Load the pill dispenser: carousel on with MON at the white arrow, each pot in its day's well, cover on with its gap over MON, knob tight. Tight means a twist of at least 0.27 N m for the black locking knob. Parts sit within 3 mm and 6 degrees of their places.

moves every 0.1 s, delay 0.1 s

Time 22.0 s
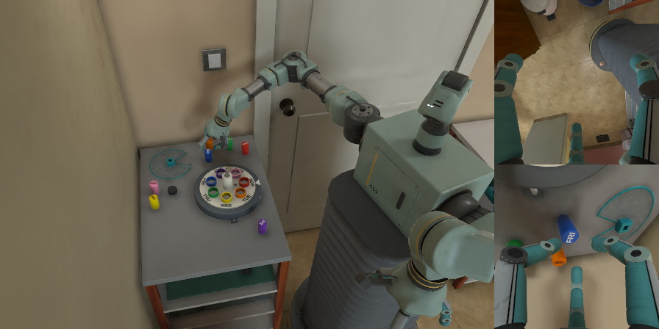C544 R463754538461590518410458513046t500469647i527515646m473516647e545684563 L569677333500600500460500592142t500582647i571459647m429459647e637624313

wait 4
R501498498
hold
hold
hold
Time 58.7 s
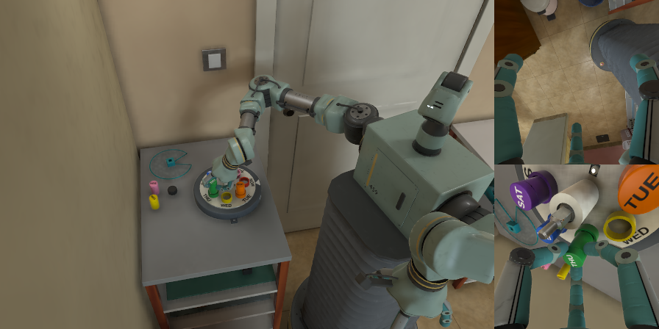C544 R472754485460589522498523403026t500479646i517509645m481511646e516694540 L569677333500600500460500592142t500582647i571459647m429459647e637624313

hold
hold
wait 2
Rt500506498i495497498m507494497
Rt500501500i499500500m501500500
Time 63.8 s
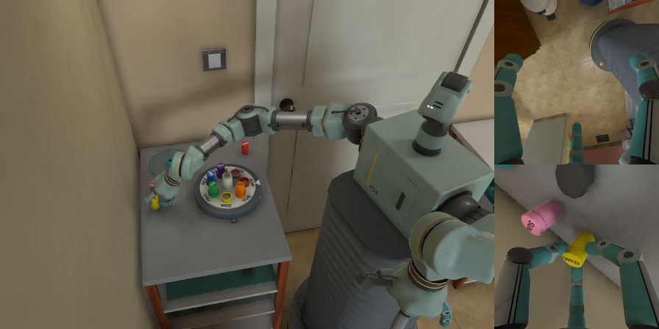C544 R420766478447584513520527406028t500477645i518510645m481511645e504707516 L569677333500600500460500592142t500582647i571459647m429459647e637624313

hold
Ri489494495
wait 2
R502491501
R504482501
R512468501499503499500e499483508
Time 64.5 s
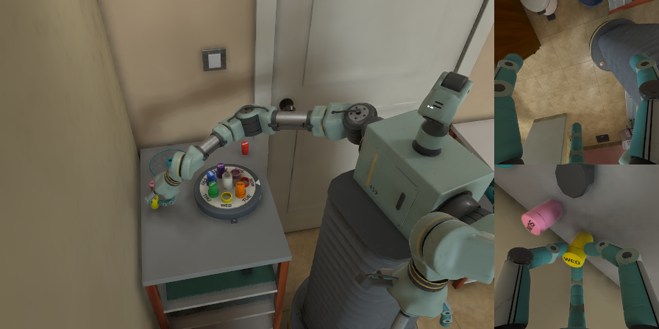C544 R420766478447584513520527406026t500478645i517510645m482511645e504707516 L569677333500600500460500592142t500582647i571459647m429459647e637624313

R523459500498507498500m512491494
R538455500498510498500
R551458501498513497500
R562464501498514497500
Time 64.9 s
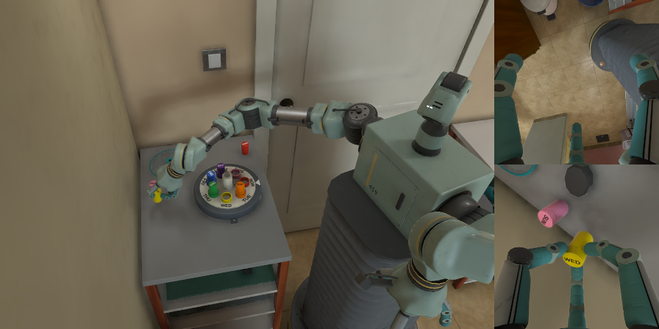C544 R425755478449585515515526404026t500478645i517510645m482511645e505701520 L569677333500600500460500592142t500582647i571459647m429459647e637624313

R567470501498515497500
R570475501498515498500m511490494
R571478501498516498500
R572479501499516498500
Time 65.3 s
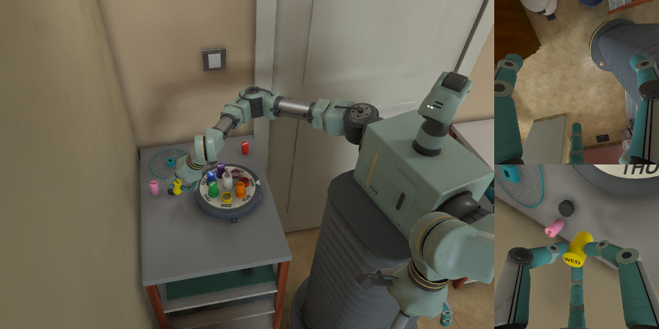C544 R445745479454586520501523403026t500478645i517510645m482511645e507695528 L569677333500600500460500592142t500582647i571459647m429459647e637624313

R572482501499516497500
R570488501499515498500
R566497501499514498500
R556510501500513498500
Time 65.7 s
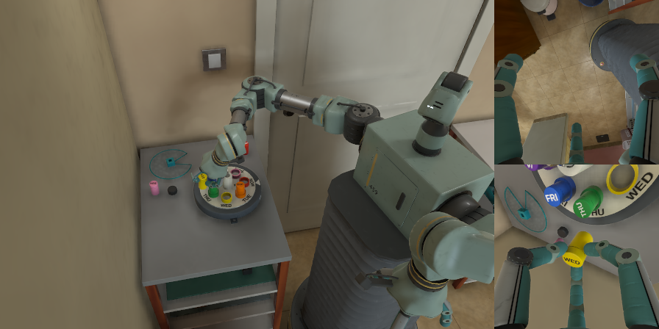C544 R467739479459587526485521404026t500477645i517510645m482511645e509689531 L569677333500600500460500592142t500582647i571459647m429459647e637624313

R543521501500511499500
R528526501500508499500
R516526500500505499500
R508518500500503499500
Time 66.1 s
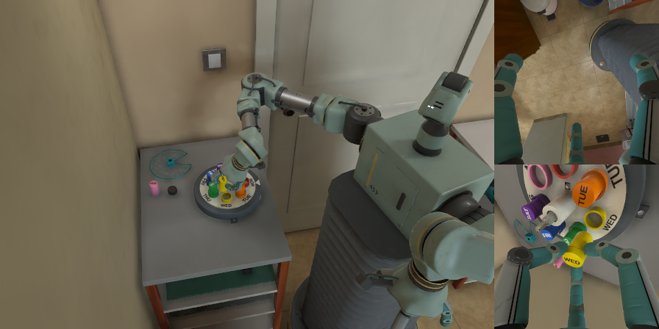C544 R482744479463588531473521406026t500477645i517510645m482511645e509687531 L569677333500600500460500592142t500582647i571459647m429459647e637624313

hold
hold
R501500501
hold
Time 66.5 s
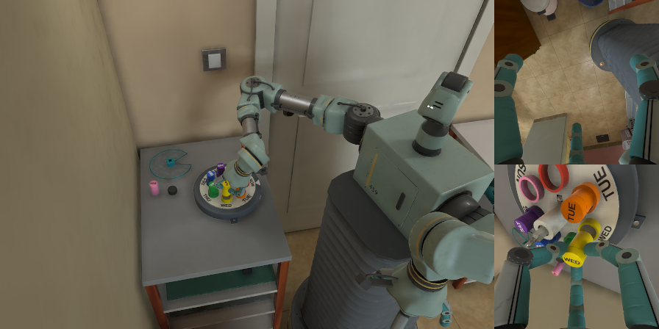C544 R484749479464588531471522407026t500477645i517510645m482511645e508689530 L569677333500600500460500592142t500582647i571459647m429459647e637624313

hold
R499501500499500498500
R498504500499500496500
R498509501499500495500
R499514501500500495500i489493494m511489494
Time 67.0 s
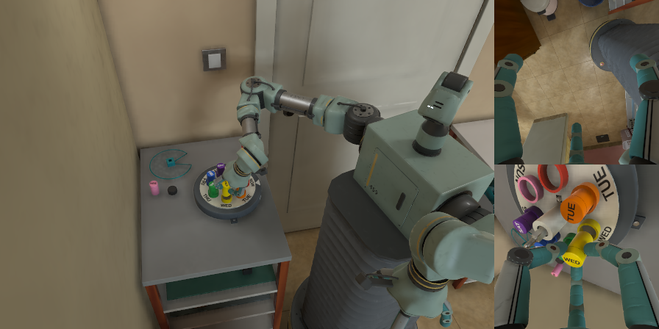C544 R483750479466589531471522407026t500477645i517510645m482511645e508690530 L569677333500600500460500592142t500582647i571459647m429459647e637624313

R500517501
R501517500
R501512500
hold
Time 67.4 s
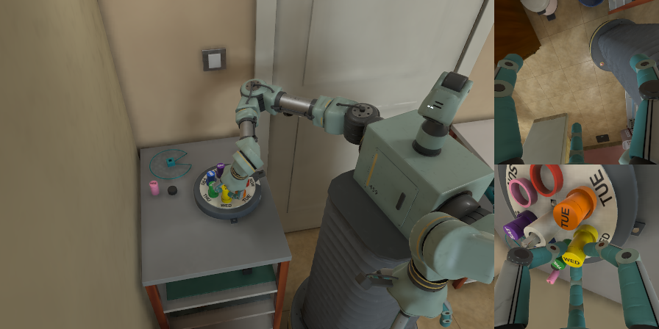C544 R483755479470590531472523407026t500477645i517510645m481510645e509693530 L569677333500600500460500592142t500582647i571459647m429459647e637624313

hold
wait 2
Rt500505498i495497498m506495497
Rt500501500i500500501m501500500
Rt500499500i501501500m499501500
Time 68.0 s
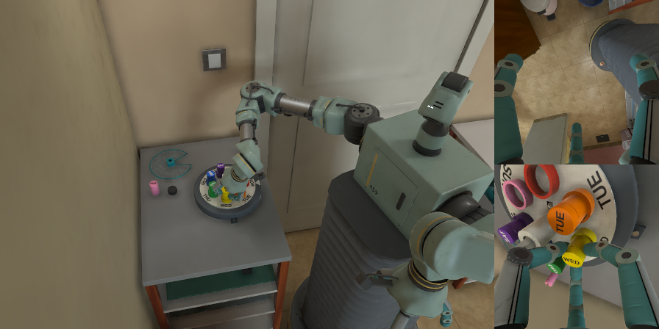C544 R483757479470590531472523407026t500477645i516510645m481510645e509694530 L569677333500600500460500592142t500582647i571459647m429459647e637624313

Rt500498500i502501500m498501500
Rt500498500m498501500
hold
Ri501501500m499500500
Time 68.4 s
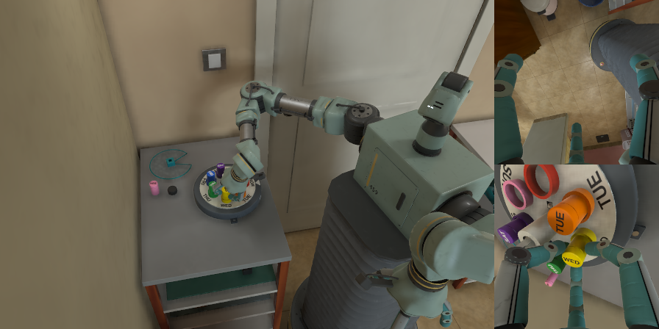C544 R483757479470590531472523407032t500474646i519511645m479512645e509694530 L569677333500600500460500592142t500582647i571459647m429459647e637624313

hold
R501494500t500496500i506503500m496502500
R501487500t500495501i507504501m495503501
R499475501497501501500i507504501m495504501
R495462503493504503500t500497500
R487454505488506504500
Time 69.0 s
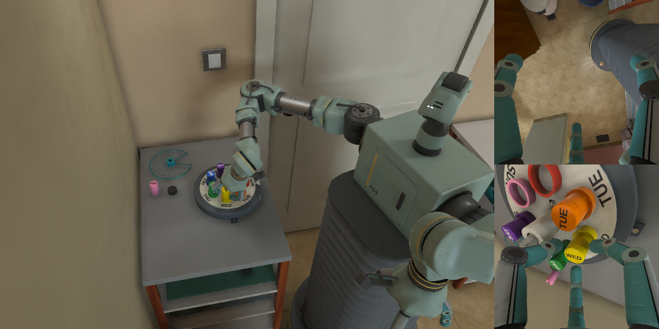C544 R483754479470590531472522407043t500470647i525515646m474514646e509692530 L569677333500600500460500592142t500582647i571459647m429459647e637624313

R478454508484508505500t500499500i501501501
R466462511482509505500
R455474514481510505500
R446487516480510505500
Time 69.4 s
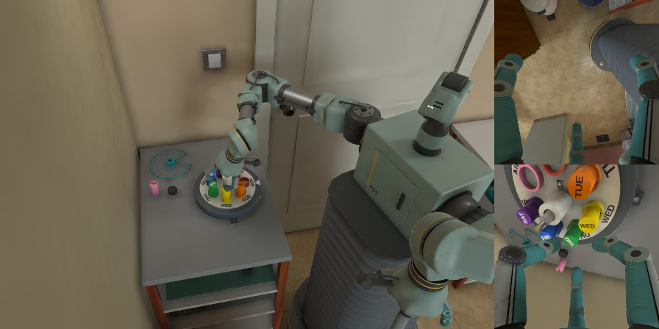C544 R477741480468593519464507407048t500468646i527516647m473516646e513687537 L569677333500600500460500592142t500582647i571459647m429459647e637624313

R441499517479511504500
R439506518478511504500
R439510518478511504500
R439512518478511504500
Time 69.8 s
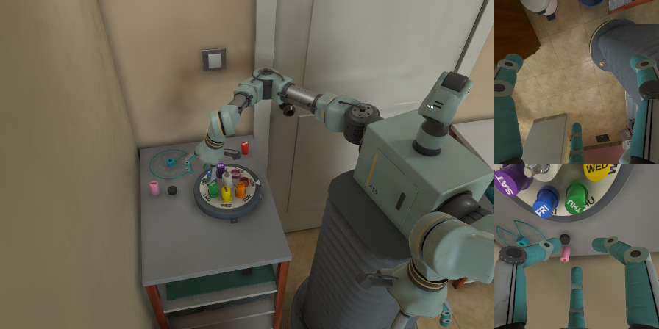C544 R459739485465594503454485413048t500468646i527516647m473516646e518689543 L569677333500600500460500592142t500582647i571459647m429459647e637624313

R440513518478510503500
R440514518478510502500
R440516517478510502500
R442518516478511501500
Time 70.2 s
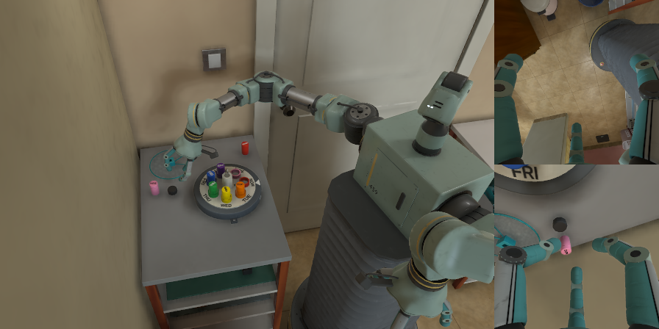C544 R440743490462591485445464425048t500468646i527516647m473516646e518692543 L569677333500600500460500592142t500582647i571459647m429459647e637624313

R445520515479510500500
R455521513483508500500
R468521509488506500500
R482518505
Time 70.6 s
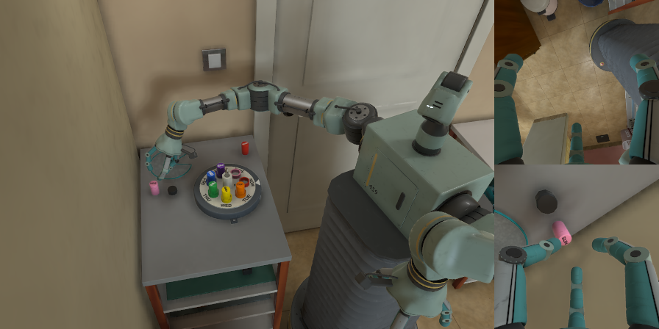C544 R422749495460586469437449441048t500468646i527516647m473516646e513698535 L569677333500600500460500592142t500582647i571459647m429459647e637624313

hold
hold
hold
hold
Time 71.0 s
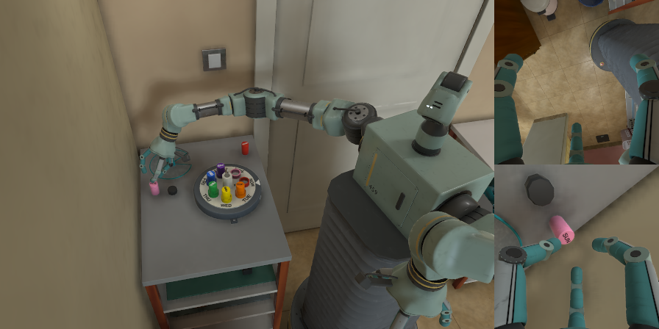C544 R417753496459584465436446446048t500468646i527516647m473516646e511700531 L569677333500600500460500592142t500582647i571459647m429459647e637624313

hold
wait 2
R502498498
hold
hold
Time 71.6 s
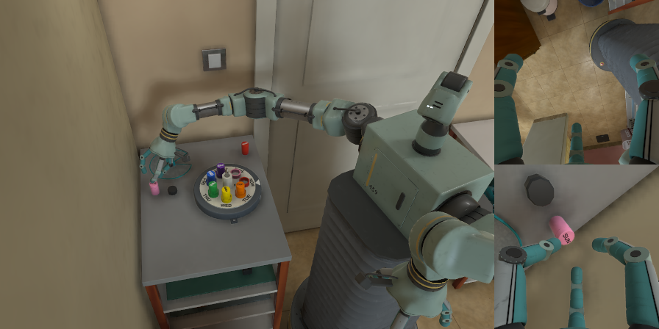C544 R417754496459584465436446446048t500468646i527516647m473516646e511701531 L569677333500600500460500592142t500582647i571459647m429459647e637624313

hold
R501498500
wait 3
R501504500
R501511500
R501521500499500500500
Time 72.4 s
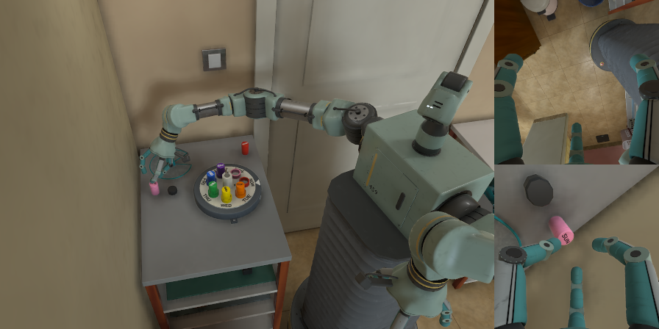C544 R417754496459584465436446446048t500468646i527516647m473516646e510701531 L569677333500600500460500592142t500582647i571459647m429459647e637624313

R501527500t500504500i497498500m503498500
R501528500t500503499i495497498m504498499
R502524500t500503500i498498500m502499500
R502515500t500504499i495497498m505497499
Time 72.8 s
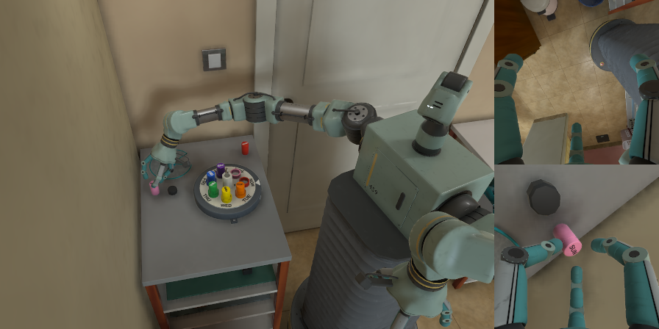C544 R416761496459584464436445446042t500471646i525515646m475515646e510704529 L569677333500600500460500592142t500582647i571459647m429459647e637624313

Rt500500501i501500501m500500501
hold
Rt500503501i498499501m502499501
Rt500505500i496498500m504498500
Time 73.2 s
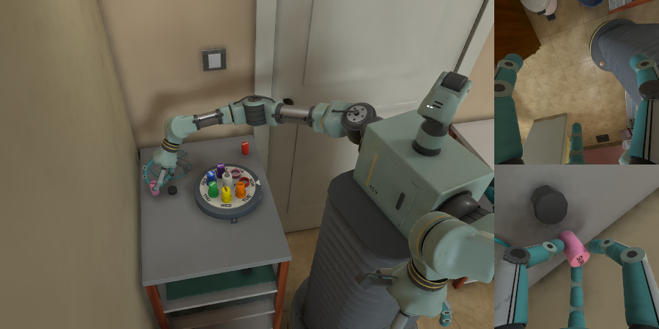C544 R417766496459584464436445446039t500472647i524514646m476514647e510706528 L569677333500600500460500592142t500582647i571459647m429459647e637624313

Rt500506500m505497500
Rt500505500i496497500m505497500
Rt500503499i497498499m503498499
Rt500506497i491495496m509495496
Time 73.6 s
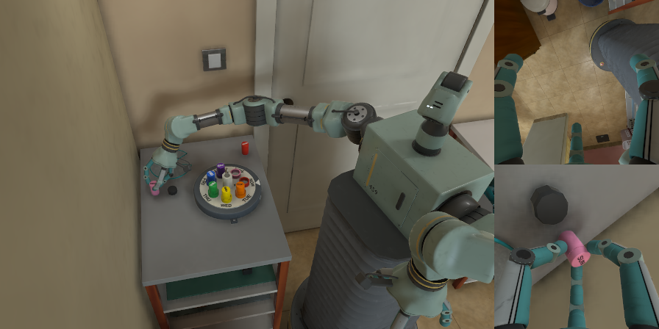C544 R417766496459584464436445446031t500477647i521512647m480512647e510706528 L569677333500600500460500592142t500582647i571459647m429459647e637624313

Rt500510495i486493493m514492492
Rt500511495i486493493
Rt500507497i490495496m510494495
Ri490495496
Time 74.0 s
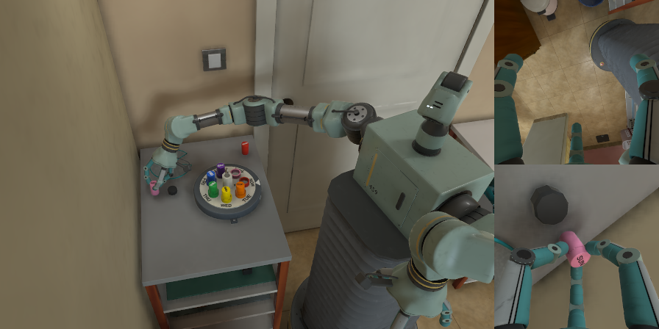C544 R417766496459584464436445446027t500479646i519511646m481510646e510706528 L569677333500600500460500592142t500582647i571459647m429459647e637624313

Rm510495496
hold
hold
R503491500
R507482501
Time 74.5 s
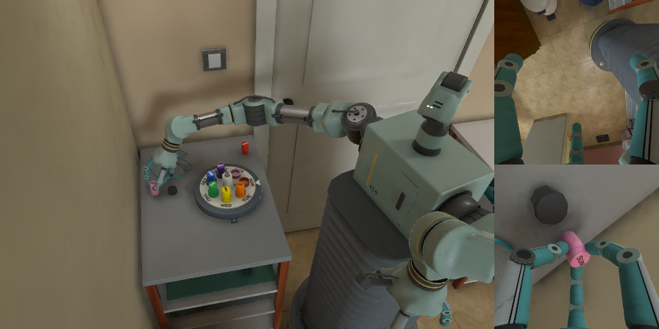C544 R417766496459584464436445446027t500479646i519511646m481510646e510706528 L569677333500600500460500592142t500582647i571459647m429459647e637624313

R519470503
R533463506501502499500
R548460509501503499500
R560462511501504498500t500508497i489495495m512495495
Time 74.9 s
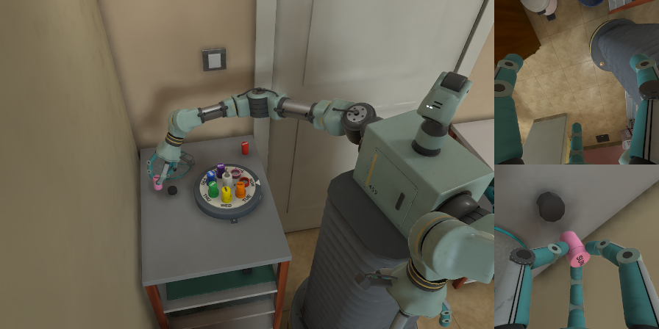C544 R422757497458584465435446447027t500479646i519511646m481510646e514703535 L569677333500600500460500592142t500582647i571459647m429459647e637624313

R566466512500505498500t500509496i487494494m513494494
R570470512500505497500t500510495i485493493m515493493
R571472511500505497500t500511495m516493492
R571473511500505497500
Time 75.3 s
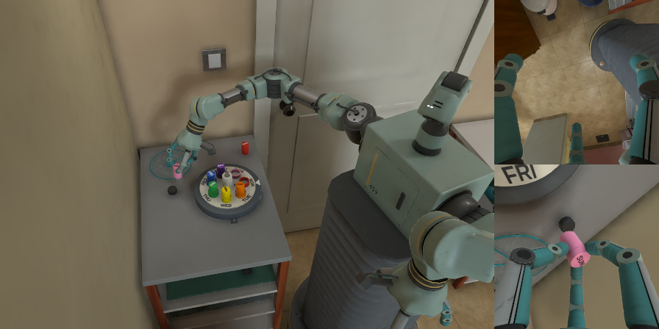C544 R442747501458585468431447450027t500479645i519511646m481511646e527694551 L569677333500600500460500592142t500582647i571459647m429459647e637624313

R571473512501505497500t500510496i485492493
R571473512501505497500
R571475512501504497500
R570479512500504498500e553470522
